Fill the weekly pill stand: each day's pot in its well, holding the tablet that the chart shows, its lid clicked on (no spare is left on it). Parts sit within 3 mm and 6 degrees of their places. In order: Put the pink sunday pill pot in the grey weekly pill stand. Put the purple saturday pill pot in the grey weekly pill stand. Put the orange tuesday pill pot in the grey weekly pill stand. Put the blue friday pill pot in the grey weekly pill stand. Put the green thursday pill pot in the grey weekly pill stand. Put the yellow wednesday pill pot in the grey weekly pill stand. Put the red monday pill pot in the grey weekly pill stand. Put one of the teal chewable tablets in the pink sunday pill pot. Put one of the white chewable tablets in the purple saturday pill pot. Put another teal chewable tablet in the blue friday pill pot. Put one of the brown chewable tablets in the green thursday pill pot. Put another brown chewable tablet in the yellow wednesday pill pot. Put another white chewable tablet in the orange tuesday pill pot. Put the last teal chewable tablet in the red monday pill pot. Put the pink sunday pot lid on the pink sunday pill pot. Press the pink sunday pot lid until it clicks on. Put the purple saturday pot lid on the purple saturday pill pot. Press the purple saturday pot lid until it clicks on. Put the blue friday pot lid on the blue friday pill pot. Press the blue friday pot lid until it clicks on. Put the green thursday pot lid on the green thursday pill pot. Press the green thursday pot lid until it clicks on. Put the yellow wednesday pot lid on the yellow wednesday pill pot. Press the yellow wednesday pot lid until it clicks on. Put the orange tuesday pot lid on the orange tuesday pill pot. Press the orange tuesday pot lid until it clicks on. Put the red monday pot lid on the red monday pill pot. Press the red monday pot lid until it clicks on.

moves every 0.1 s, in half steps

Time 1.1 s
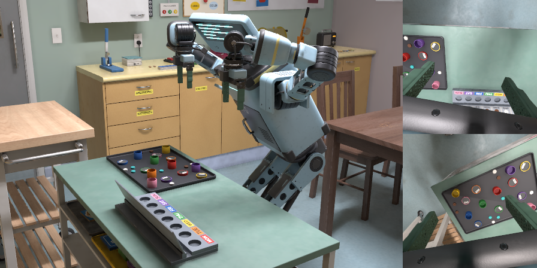C517 R485597732500600500535500406110e476560806 L530597645501600501536500407110e605561644

hold
B500502498
B500506493
B501511486
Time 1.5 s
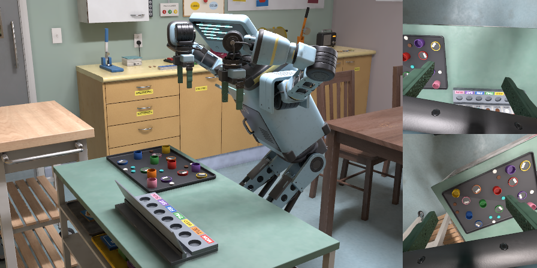C517 R485597732500600500534500406110e477560806 L529597644501600500534500406110e604561642

B502517479
B502522473
B502526467
B503530463
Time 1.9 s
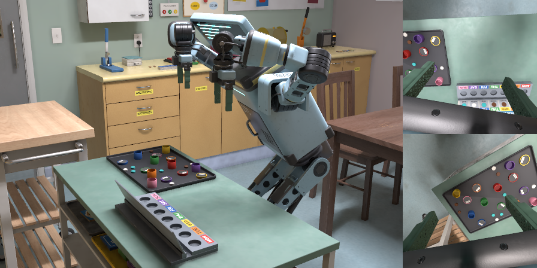C517 R483597731500600500525500403110e482560806 L520597640501600500526500403110e596561633

B503533460
B503535457
B504536455
B504537454
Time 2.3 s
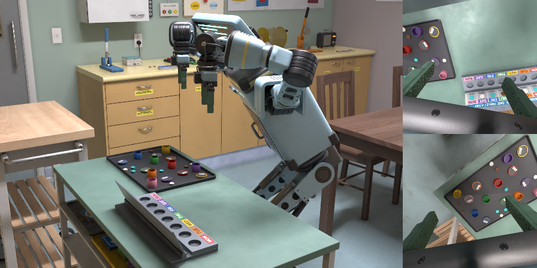C517 R482597730500600500513500401110e489560804 L506597634501600500513500401110e581561618

B504536456
B503534458
B503531461
B502528465
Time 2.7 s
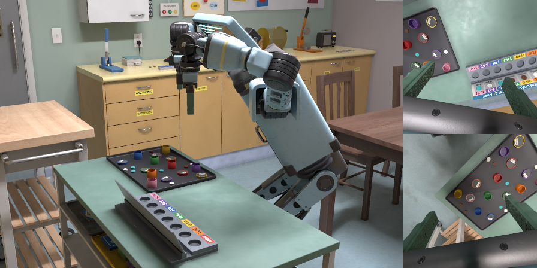C517 R480597728500600500500500400110e497560801 L492597630501600500501500400110e564561605

B502524470
B502519476
B501514482
B501509489
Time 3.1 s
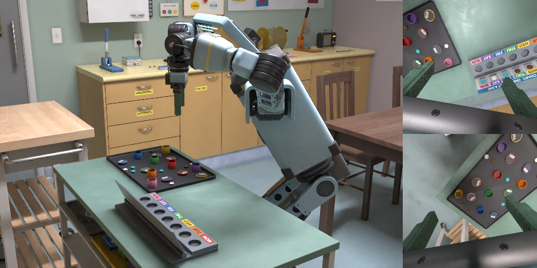C517 R479597728500600500494500400110e501560799 L485598629501600500494500400110e553561598

hold
hold
hold
hold
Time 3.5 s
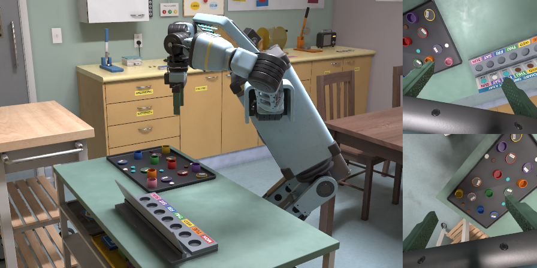C517 R479597728500600500493500400110e502560799 L484597630501600500494500400110e552561598

hold
hold
hold
R498500504 L498502501500500500460
R488500518500504500500 L489514508500502500460
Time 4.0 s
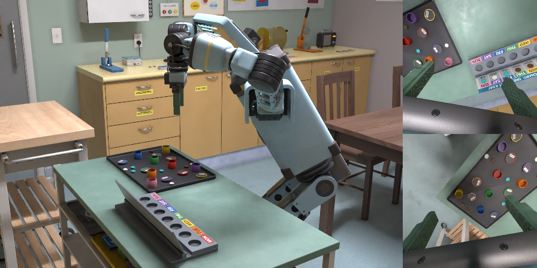C517 R479597728500600500493500400110e502560799 L484598629501600500494500400103e552561598

R477500536500508500500 L475532517500502500460
R464500557500514500500 L456554528500504500461
R456500573500518500500 L443570538500508500500
R456500580500522500500 L438580541500510500500
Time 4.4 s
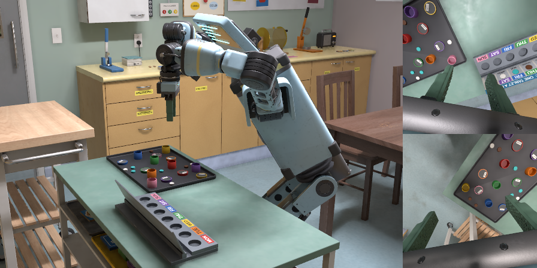C517 R472597739500600500484500401110e502561807 L476608635501600500491500400050e544559601

R460500585500522500500e512506558 L438584541500510503500
R464500584500524500500e515504556 L441588537500510503500
R468498586500524500500e515506556 L447592535501510502500
R471500587500524500500e516508554 L453596531501510502500
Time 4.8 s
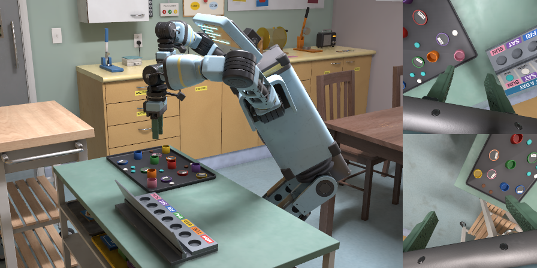C517 R464597758501600499467500406110e504563820 L464627643501600500483500401050e530559607

R473500587501526502500 L458602527500510503500
R480500590501528502500 L468606520500508503500
R485498589500526500500 L476600515501506502500
R487500590500526500500 L486580508500504500500
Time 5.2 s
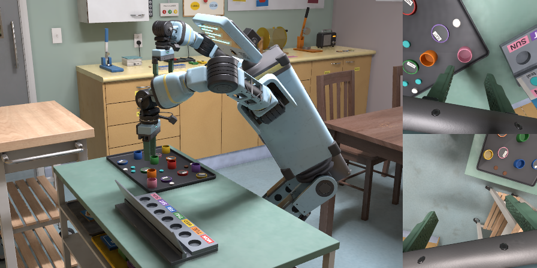C517 R459597777500600499449499414110e508565831 L457649648500600500477500403050e518565611

R489500591500526500500 L494556502
R495500594502526499500e532506549 L498530501
R499500592502524499500e531504544
R503498591501524502500e533510547
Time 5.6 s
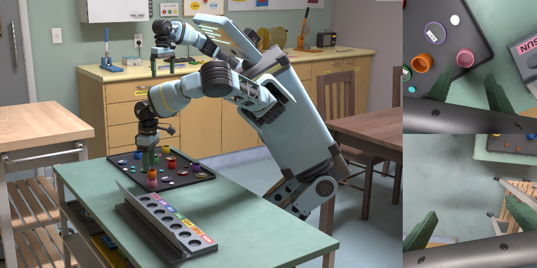C517 R458597797501600500434500425110e515567842 L456657648500600500477500403050e515568612

R506500591501524502500e535512546
R512500590500522500500e536512543
R513498588500520500500e536512541
R513498574500514500500e530510532
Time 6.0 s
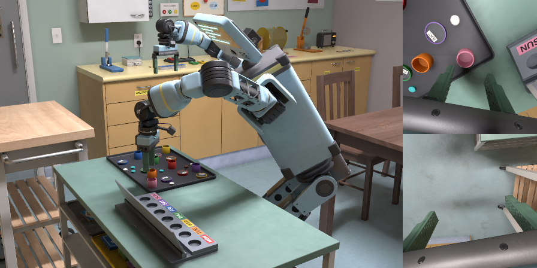C517 R460597816500600500422500437110e522570851 L456657648500600500477500403050e515568612

R512500555500510500500
R507500527
hold
R500500500
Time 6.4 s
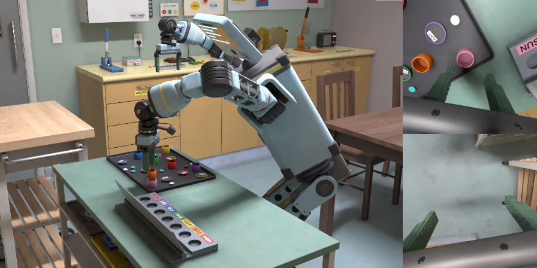C517 R462597823500600499419499441110e525571855 L456657648500600500477500403050e515568612

hold
L501502502
L503516505
L507530507
L509536509
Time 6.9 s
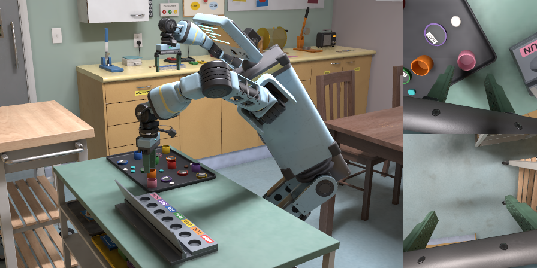C517 R462597824500600500419500441110e525571855 L457660649500600500477500403050e514569612

L507534510
L505522507500502500500
hold
hold
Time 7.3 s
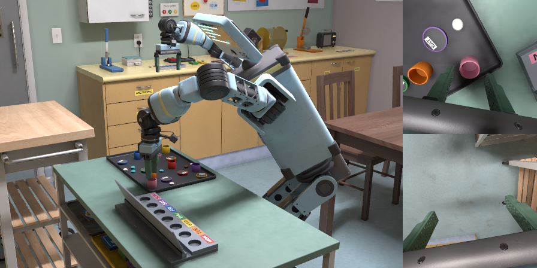C517 R461597823500600500420500441110e525571855 L458665650500600500476500403050e512570613

L501516502
L501532502
L500538500
L499530498
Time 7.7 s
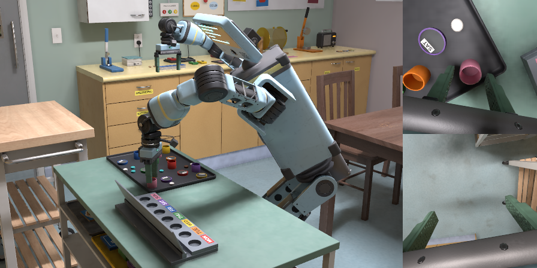C517 R461597823500600500420500441110e525571855 L458670651500600500476500403050e510572614

L502518499
L500506500
hold
L500500500500500500481
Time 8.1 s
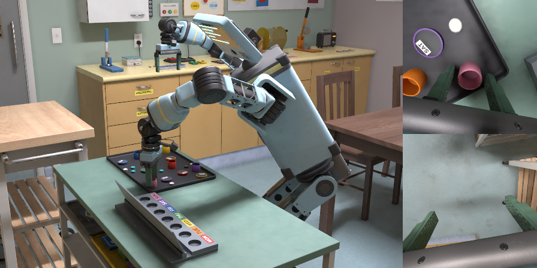C517 R462597823500600500420500441110e525571855 L458672650500600500476500403050e509573614

hold
hold
hold
hold
hold
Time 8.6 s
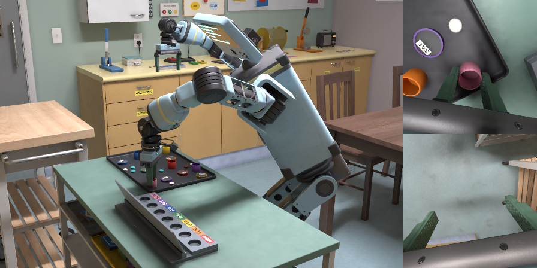C517 R462597823500600500420500441110e525571855 L458672650500600500476500403035e509573614

L500482500500500500505
L499464498
L499442488
L500432473
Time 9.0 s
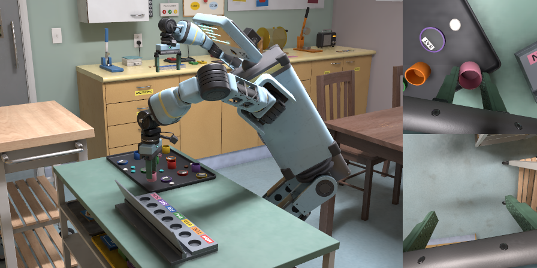C517 R461597824500600499420500441110e525571855 L458663649500600500476500403034e512570612

L498444445
L495466420
L494484404
L496494400
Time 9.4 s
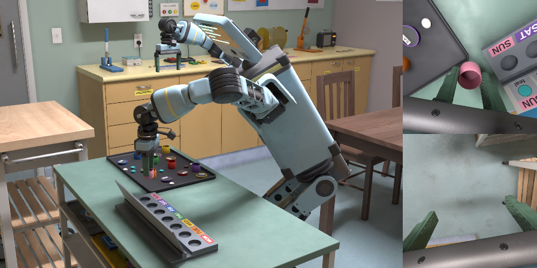C517 R462597823500600499420500441110e525571855 L457657631500600500476500403034e521571605

L496500405
L497504412
L496506432
L497504453
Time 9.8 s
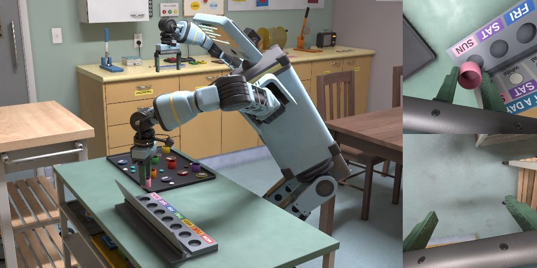C517 R462597823500600500420500441110e525571855 L456657615500600500476500403034e527576599

L498502477
R500500500
hold
hold
L498518501
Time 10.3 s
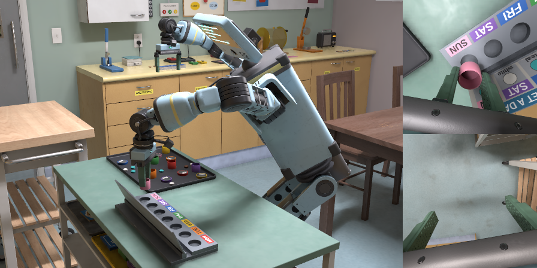C517 R462597823500600500420500441110e525571855 L456657613500600500476500403034e527577598

L497536502
L498544501
L498542501
L500538500
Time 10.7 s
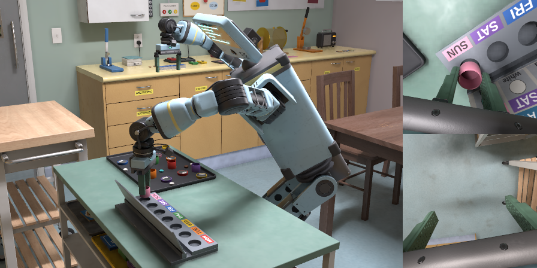C517 R461597823500600500420500441110e525571855 L455666613500600500476500403034e525579599

L500530500
L500520500
L500512500500500500516
hold
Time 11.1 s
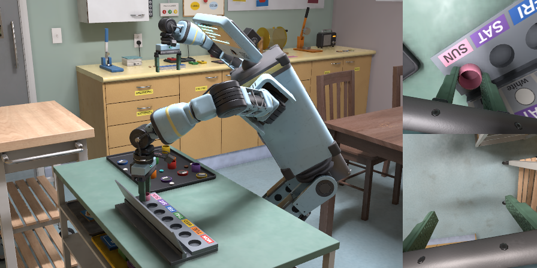C517 R462597823500600500420500441110e525571855 L455671613500600500476500403041e523581599

hold
L500500500
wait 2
L500480500
L505460507
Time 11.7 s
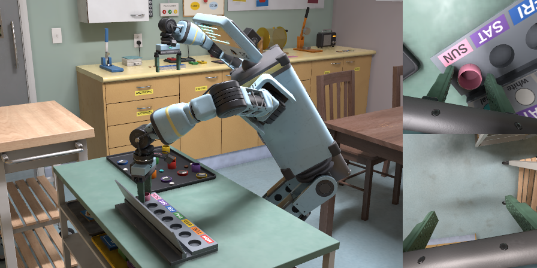C517 R461597823500600500420500441110e525571855 L455669613500600500476500403050e523581599

L517452532
L533458560
L544470584
L551482596e510468507
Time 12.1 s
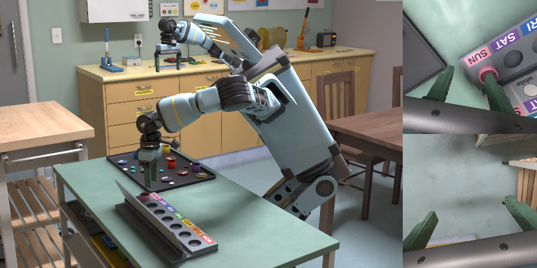C517 R462597823500600500420500441110e525571855 L462661625500600500476500403050e528576599

L556492600e500468514
L557496602
L554498601
L553500602
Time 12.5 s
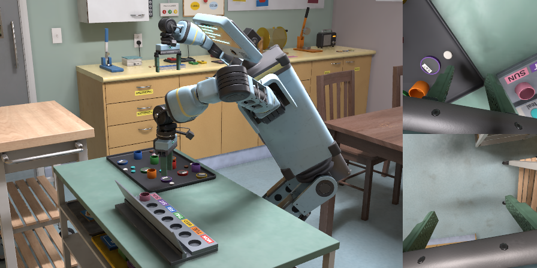C517 R462597823500600500420500441110e525571855 L474659646500600499476499403050e526569603

L554502601
L554504601503500500500
L557508602e456482548
L556510600502500499500e447506540
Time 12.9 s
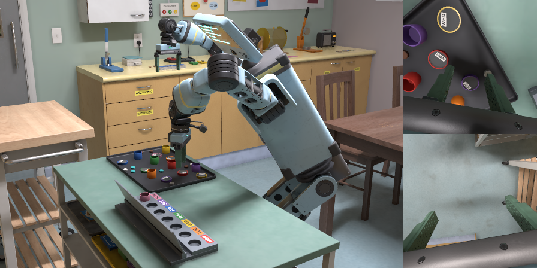C517 R462597823500600500420500441110e525571855 L485660668500600499476499403050e518562613

L554512601e437526539
L549514593e436536541
L539518573e445538536
L526520550e458534527
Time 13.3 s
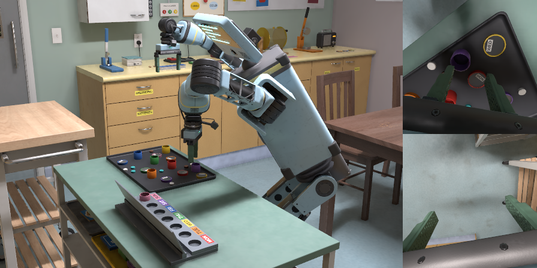C517 R461597823500600500420500441110e525571855 L496663687500600499476499403050e505568622

L513514525e477524509
Le493510500
hold
hold
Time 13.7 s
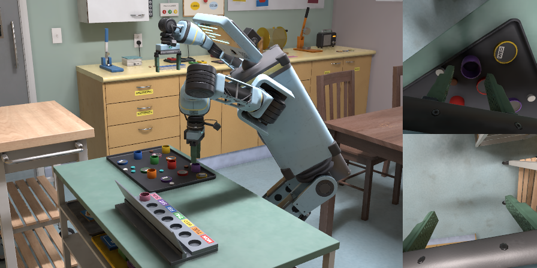C517 R462597823500600500420500441110e525571855 L498665690500600500476500403050e502571623

hold
hold
L500516497e494520492
L502532496e488544489
L500536497e485556486
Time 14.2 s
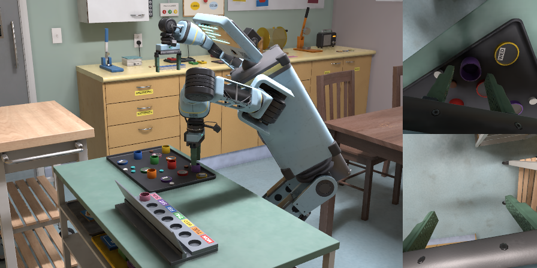C517 R462597823500600500420500441110e525571855 L498668690500600500476500403050e501576622

L500532500e488548486
L500518500e494528495
hold
L500500500
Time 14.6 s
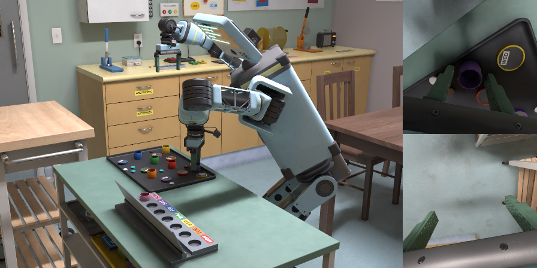C517 R462597823500600500420500441110e525571855 L498672690500600500476500403050e499583621

L500500500500500500481
hold
L500500500
hold
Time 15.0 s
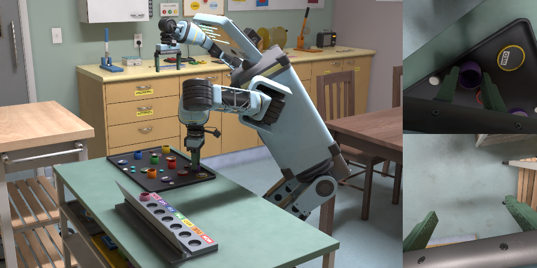C517 R462597823500600500420500441110e525571855 L498672689500600500476500403035e499582621

hold
L500500500500500500496
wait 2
L500480500
L499458496
L491438477
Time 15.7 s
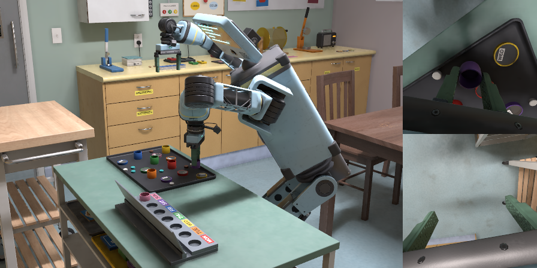C517 R461597823500600499420500441110e525571855 L498666689500600500476500403035e501580620

L481432452
L470448423e575500423
L462472404e577528421
L459488397
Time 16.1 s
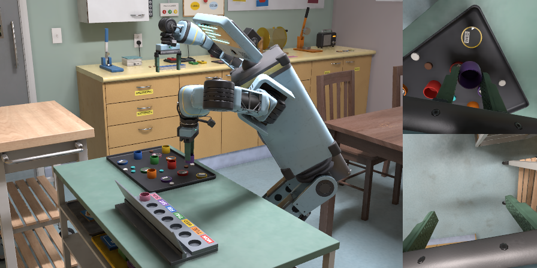C517 R462597823500600499420499441110e525571855 L491657672500600501476501403035e516580605

L458494395
L458496395
L459498397
L458500395
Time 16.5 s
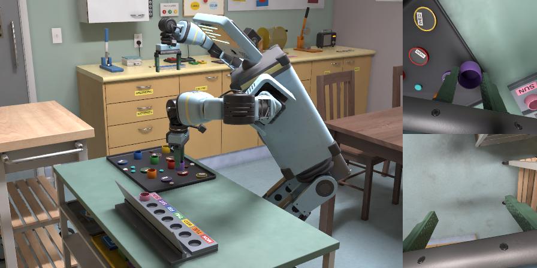C517 R462597823500600499420499441110e525571855 L482656650500600501476501403035e531587593

L457500394
L458502395
L458502395e525526487
L459504397e514522492
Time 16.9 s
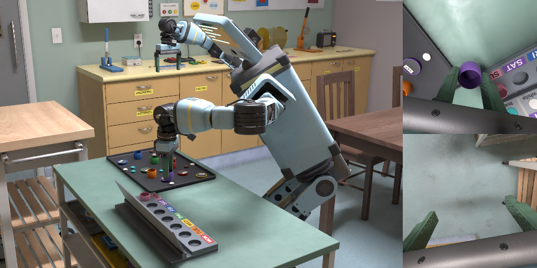C517 R462597823500600499420499441110e525571855 L473656627500600501476501403035e539593589

L458504395
L457504398
L460506406
L469506424
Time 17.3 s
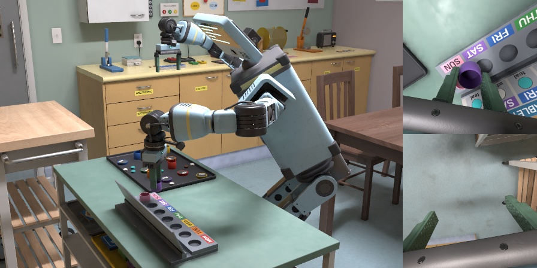C517 R462597823500600500420500441110e525571855 L465657606500600501476501403035e540595589

L478504447
L489500474
L497500492
hold
hold
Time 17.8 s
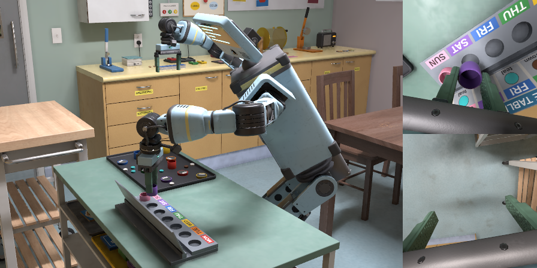C517 R462597823500600500420500441110e525571855 L463658601500600500476500403035e538594589

hold
L499516498
L498534497
L499542498
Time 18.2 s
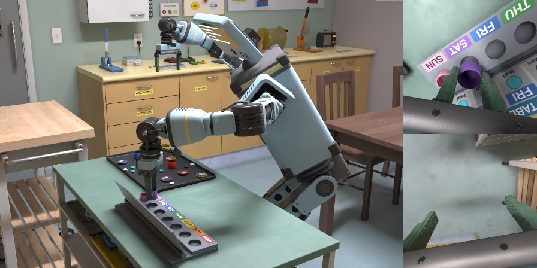C517 R462597823500600500420500441110e525571855 L462662601500600501476500403035e538595589

L498542501
L500538500
L500530500
L500520500
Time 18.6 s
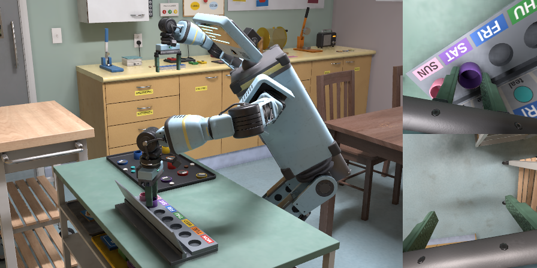C517 R462597823500600500420500441110e525571855 L462670601500600501476500403035e536596590

L500512500498500501515
L500506500
hold
hold
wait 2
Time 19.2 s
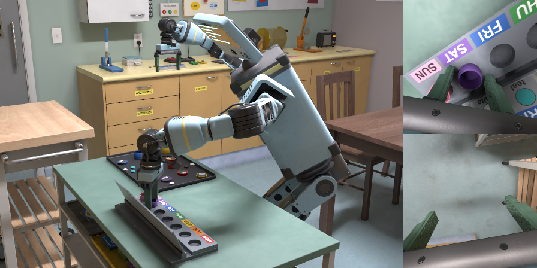C517 R462597823500600500420500441110e525571855 L462671601500600500476500403050e536596590

L500480500
L499462506
L494454529
L487460558
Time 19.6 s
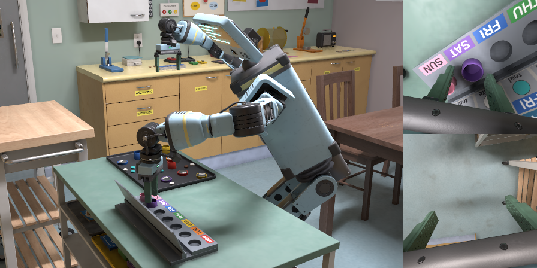C517 R462597823500600500420500441110e525571855 L462664604499600500476500403050e537594590

L481472584e465478517
L477484599e451480525
L477492607
L477494607
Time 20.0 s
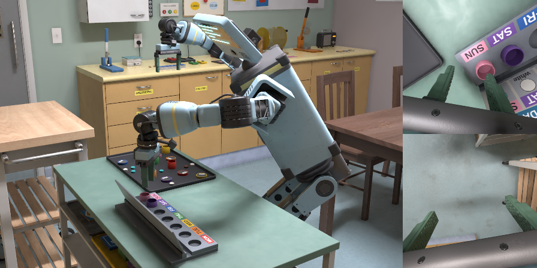C517 R461597823500600500420500441110e525572855 L457660623500600499476499403050e527589595

L476494608
L475496606
L476496605
L476496608
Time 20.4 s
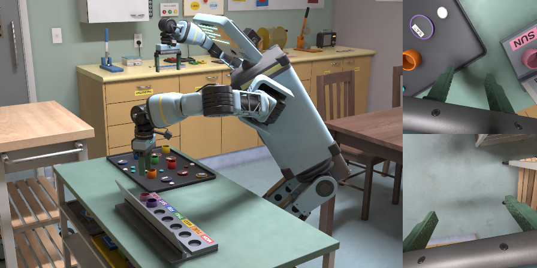C517 R461597823500600500420500441110e525571855 L452659646500600499476499403050e514583605

L477498607e441490559
L476500605
L476502605
L476502605
